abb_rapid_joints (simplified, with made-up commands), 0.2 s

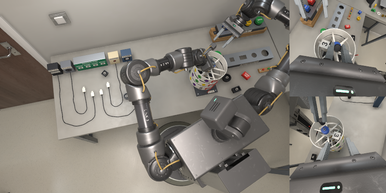R joints 130 69 -124 103 -68 55 -146, 428 -369 269, -13 70 -71, 98 18 0, 52. L joints 113 -10 -100 99 -28 7 -69, 358 -265 262, -12 -70 -71, -99 17 0, 22. Torso joints 755. Base. Camera 120 289 1269, 24 -14 -96, -51 -86 0
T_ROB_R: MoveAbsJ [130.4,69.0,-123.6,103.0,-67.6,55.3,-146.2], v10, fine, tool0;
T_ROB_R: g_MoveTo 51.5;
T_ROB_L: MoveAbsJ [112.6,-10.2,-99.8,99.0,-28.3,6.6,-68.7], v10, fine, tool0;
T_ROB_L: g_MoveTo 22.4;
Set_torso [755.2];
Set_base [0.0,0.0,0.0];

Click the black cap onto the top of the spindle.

T_ROB_R: MoveAbsJ [130.4,69.0,-123.5,103.1,-67.5,55.2,-146.0], v10, fine, tool0;
T_ROB_L: MoveAbsJ [111.5,-12.5,-100.4,96.7,-28.0,6.0,-69.3], v100, fine, tool0;
T_ROB_L: g_MoveTo 0.1;
Set_base [0.1,0.0,0.0];
